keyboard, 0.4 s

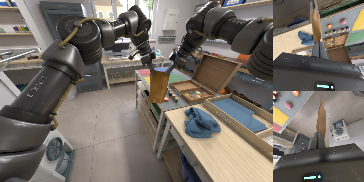R 186 220 515, -36 90 26, -22 19 -96, 2. L 102 220 535, 43 90 8, 22 -19 96, 2. Base. Camera 1450, 0 57 82, 100 0 0

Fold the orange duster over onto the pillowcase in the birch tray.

R> x2 L> x1 B 80 0 -0.2
